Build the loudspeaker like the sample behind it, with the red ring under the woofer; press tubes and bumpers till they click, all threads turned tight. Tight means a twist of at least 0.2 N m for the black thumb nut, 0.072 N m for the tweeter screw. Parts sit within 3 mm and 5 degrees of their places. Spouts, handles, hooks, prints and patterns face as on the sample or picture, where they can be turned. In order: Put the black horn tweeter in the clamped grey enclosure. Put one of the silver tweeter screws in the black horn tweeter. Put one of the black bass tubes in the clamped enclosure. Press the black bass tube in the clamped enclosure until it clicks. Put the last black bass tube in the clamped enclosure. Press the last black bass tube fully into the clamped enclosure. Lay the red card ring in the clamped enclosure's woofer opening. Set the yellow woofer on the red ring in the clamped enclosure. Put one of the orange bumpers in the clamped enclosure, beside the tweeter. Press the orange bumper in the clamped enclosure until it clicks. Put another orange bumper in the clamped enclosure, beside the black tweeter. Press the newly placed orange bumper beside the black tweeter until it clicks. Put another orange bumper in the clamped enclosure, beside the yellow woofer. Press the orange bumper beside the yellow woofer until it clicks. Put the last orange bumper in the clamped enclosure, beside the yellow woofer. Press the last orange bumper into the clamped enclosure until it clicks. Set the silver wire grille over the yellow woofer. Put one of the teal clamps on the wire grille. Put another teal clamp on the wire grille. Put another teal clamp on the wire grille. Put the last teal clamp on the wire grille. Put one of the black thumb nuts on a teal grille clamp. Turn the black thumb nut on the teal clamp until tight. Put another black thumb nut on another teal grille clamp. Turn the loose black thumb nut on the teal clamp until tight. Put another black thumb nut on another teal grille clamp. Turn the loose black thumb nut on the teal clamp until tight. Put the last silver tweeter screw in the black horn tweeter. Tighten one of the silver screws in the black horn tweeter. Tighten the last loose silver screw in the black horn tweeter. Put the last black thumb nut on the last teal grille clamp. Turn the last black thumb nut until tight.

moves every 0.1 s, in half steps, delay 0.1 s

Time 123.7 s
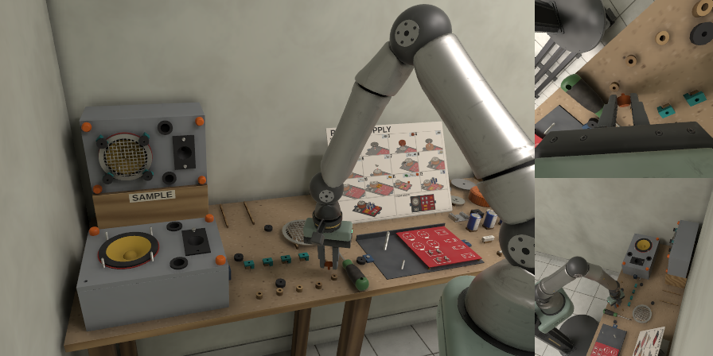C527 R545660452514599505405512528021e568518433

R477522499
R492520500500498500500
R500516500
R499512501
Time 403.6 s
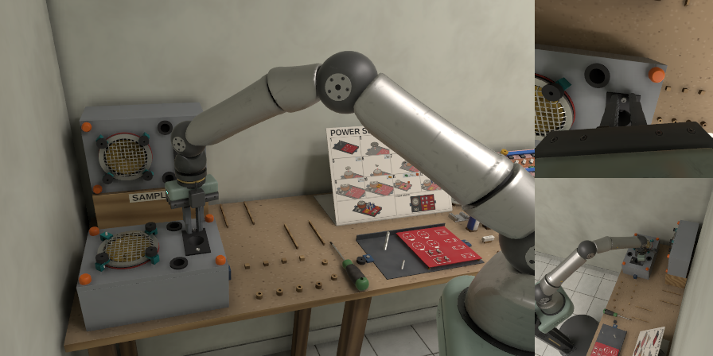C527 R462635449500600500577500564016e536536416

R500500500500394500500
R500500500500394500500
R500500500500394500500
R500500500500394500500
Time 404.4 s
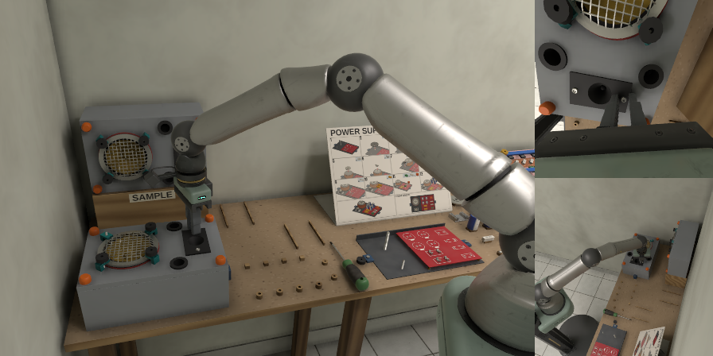C527 R462635449500600500438500578016e541538426

R500500500500394500500
R500500500500394500500
R500500500500394500500
R500500500500394500500
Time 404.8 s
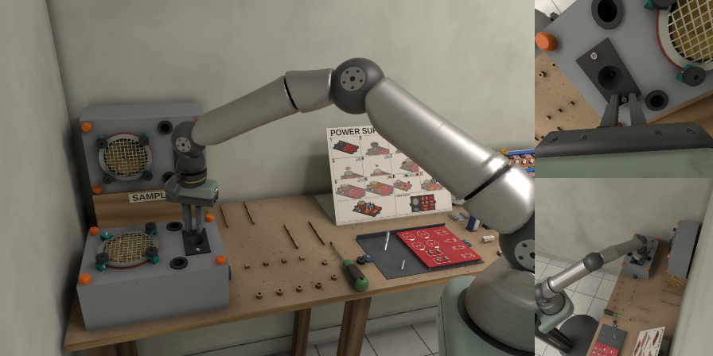C527 R462635449500600500400500497016e544542432

R500500500500394500500
R500500500500394500500
R500500500500394500500e512518524
R500500500500394500500
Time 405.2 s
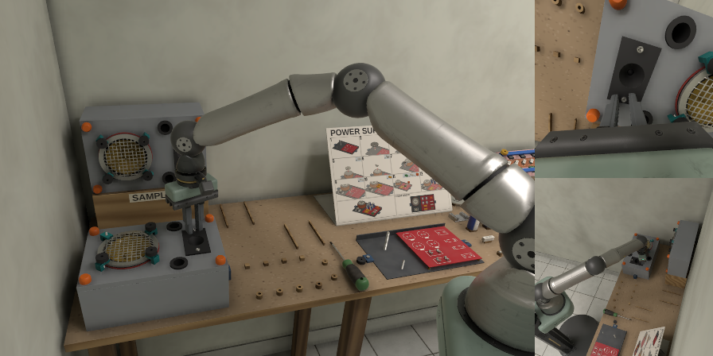C527 R462635449500600500434500425016e546545437

R500502500500400500500
R500500500500438500500
hold
hold
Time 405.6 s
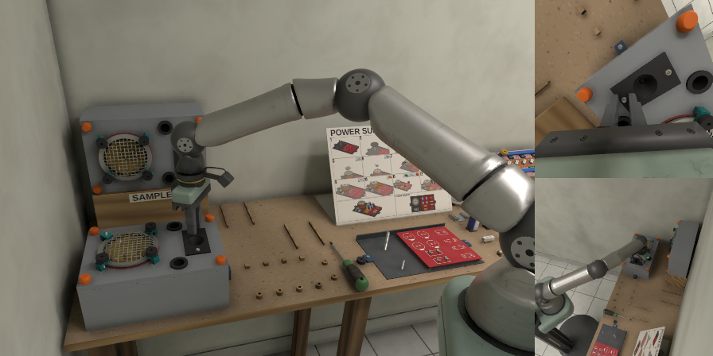C527 R462635449500600500477500403016e547547439

hold
R500500500500500500484
hold
hold
hold
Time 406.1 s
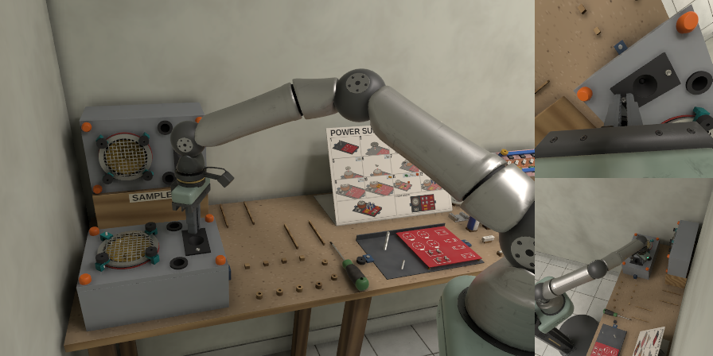C527 R462635449500600500477500403008e547547439

R500500500500526500500
R500500500500568500500
R500500500500596500500
R500500500500606500500
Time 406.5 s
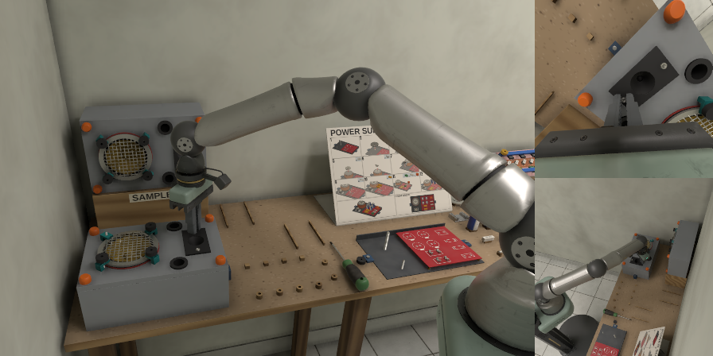C527 R462635449500600500445500417008e546545437

R500500500500606500500
R500500500501606499500e492488483
R501500501501606499500
R501500501500606500500
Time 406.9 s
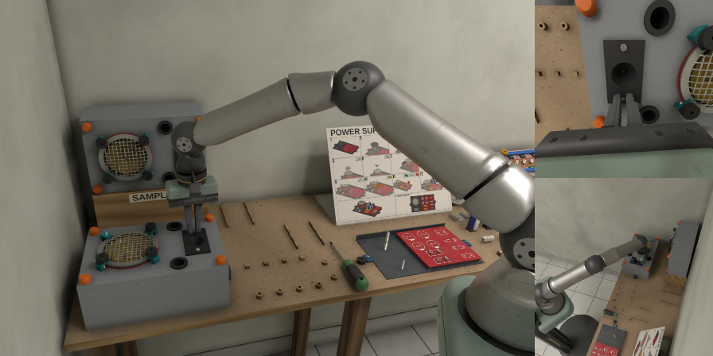C527 R462635449500600500401500484008e544542433

R501500501500606500500
R501500501501606499500
R501500501501606499500
R501500501501606499500
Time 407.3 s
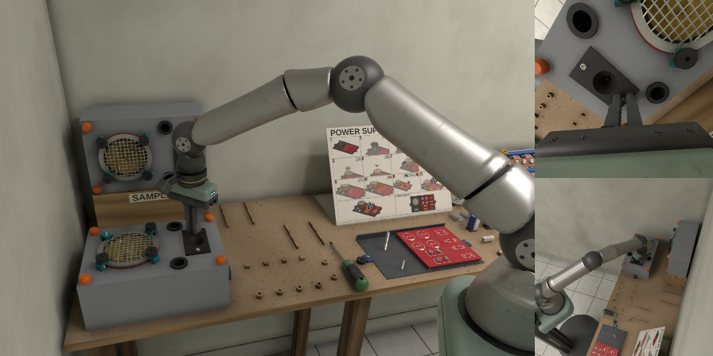C527 R462635449500600500421500561008e542539428

R501500501500606500500
R501500501500606500500
R501500501500606500500
R501500501500606497500
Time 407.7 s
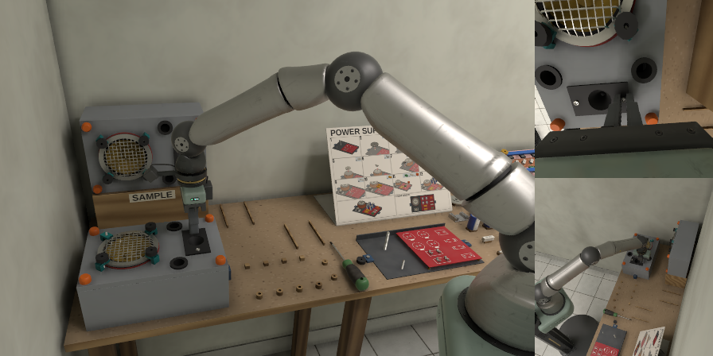C527 R462635449499600500481500598008e540537423

R501500501500606497500e491498478
R501498501500606500500
R501498501500606500500
R500498500501606499500
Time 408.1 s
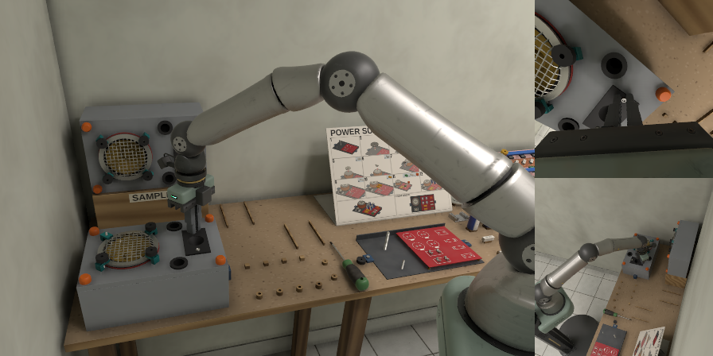C527 R462635449500600500567501574008e536536417

R500498500501606499500
R500498500500606500500
R500498500500606500500
R500498500500606500500
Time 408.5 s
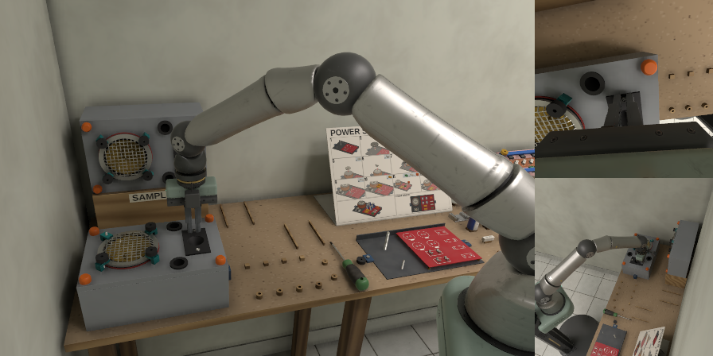C527 R462635449500600500600500501008e533536411

R500498500501606499500
R500498500501606499500
R500498500501606501500
R500498500501606501500
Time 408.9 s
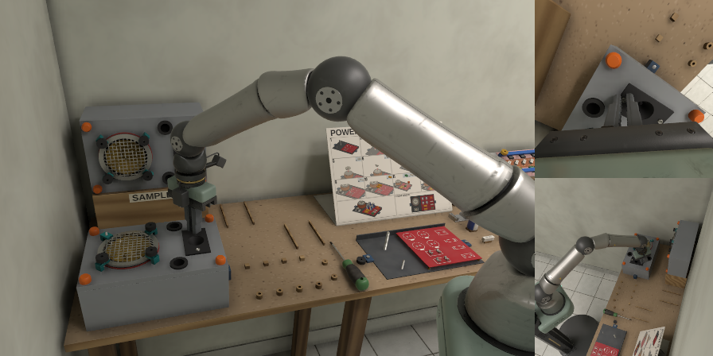C527 R462636449500600500569500427008e530537405

R500498500500606500500
R500498500500606500500
R500498500501606499500
R500498500501606499500
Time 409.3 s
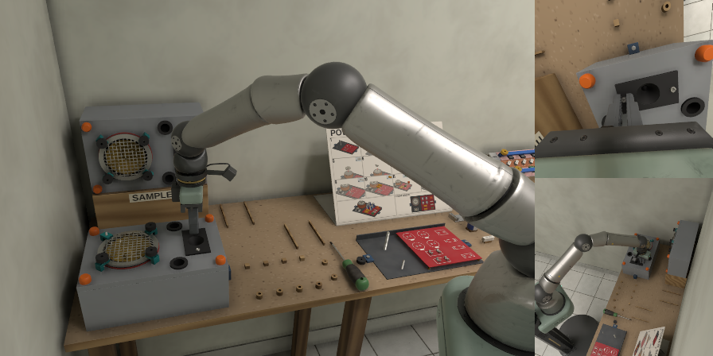C527 R462636449500600500493500400008e527539399

R500498500500582500510
R500498500500538500508
hold
hold
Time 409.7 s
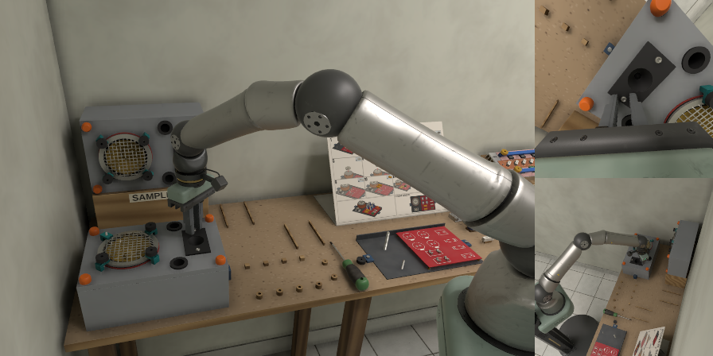C527 R462635449500600500448500415016e526540397

R501502501500476500500
R501502501500436500500e511490520
R500500500500408500500
R500498500500400500500
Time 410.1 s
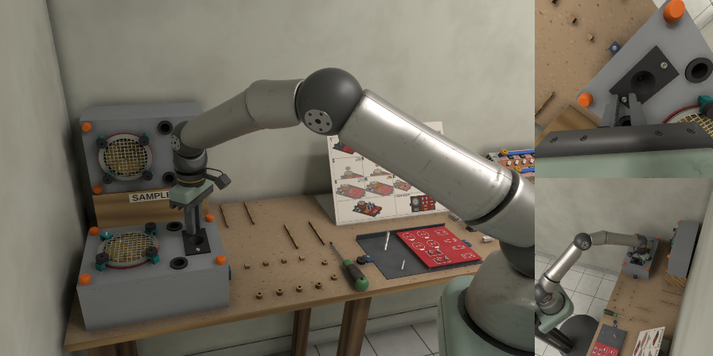C527 R462635449500600500469500405016e527539399

R500500500500400500500
R500500500500400500500
R500500500500400500500
R500500500500400500500
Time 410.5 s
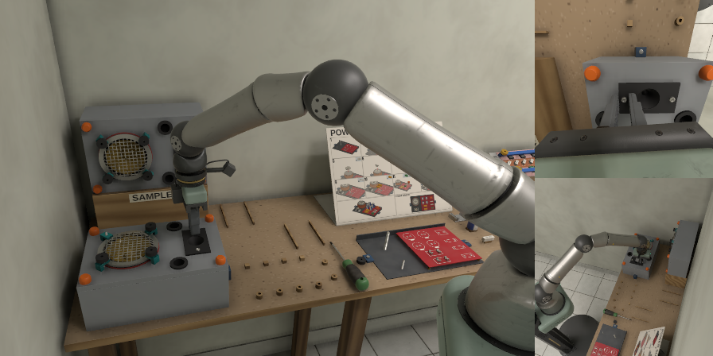C527 R462635449500600500553500415016e530537405

R500500500500402500500
R500500500499400501500
R500500500500400500500
R500500500500400500500
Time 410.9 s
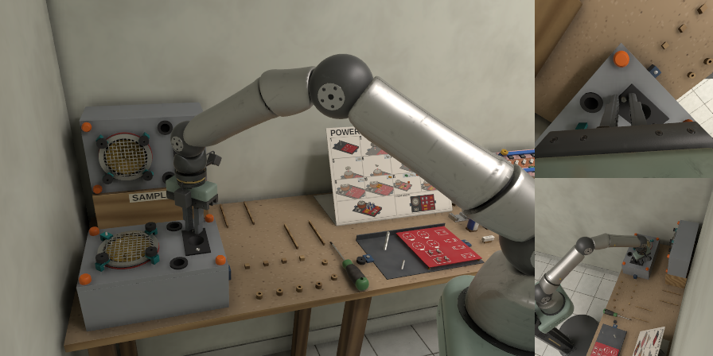C527 R462635450500600500597500476016e533536410

R499500499499400499500
R501500501500402500500
R501500501500424500500
R500500500500464500500
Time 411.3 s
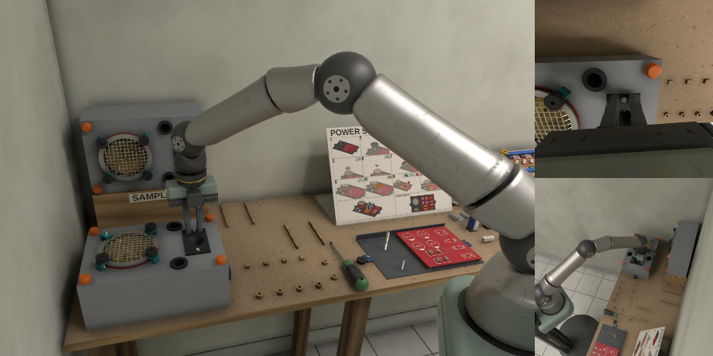C527 R462635449500600500587500548016e536536415

hold
hold
hold
R500500500500500500484
hold
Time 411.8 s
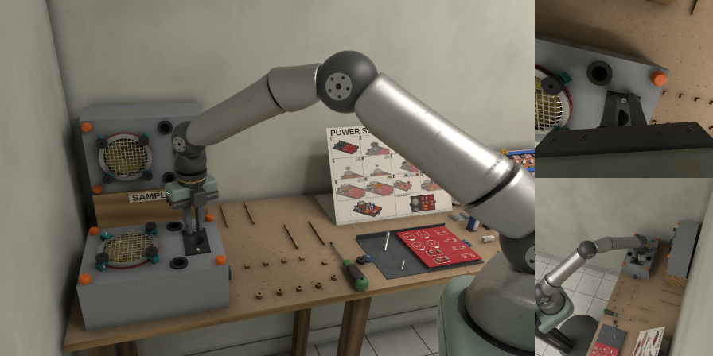C527 R462635449500600500583500556016e536536415

hold
hold
R500500500500524500500
R500500500500568500500
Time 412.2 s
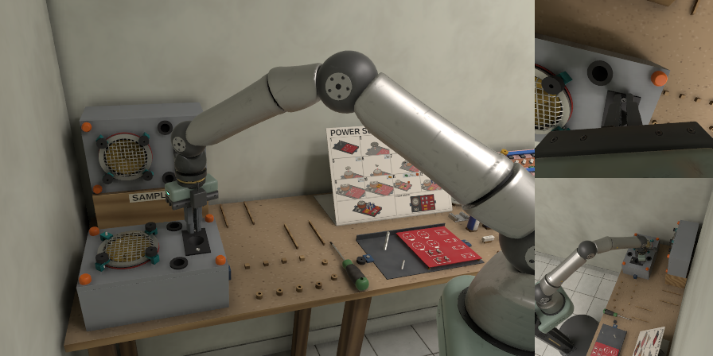C527 R462635449500600500587500550007e535536414

R500500500500596500500e492502483
R500500500500602500500
R500500500500604500500
R500500500500604500500
